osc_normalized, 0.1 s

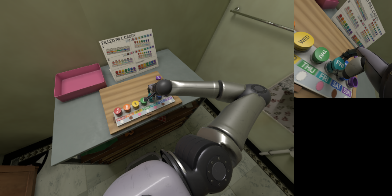R 431 -221 96, 1 0 -100, 99 -12 1, 37, tips 13 14 104, 20 63 106, 5 63 105, -8 35 48. Base. Head -26 55. Camera 115 -34 591, 51 -25 -82, -44 -90 0

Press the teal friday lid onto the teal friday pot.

[-0.001, 0.001, -0.004, 0.000, 0.000, 0.000, 0.45, 0.000, 0.000, 0.000, 0.000, 0.000, 0.000, 0.000, 0.000, 0.000, 0.000, 0.000, 0.000, 0.000, 0.000, 0.000, 0.000, 0.000]
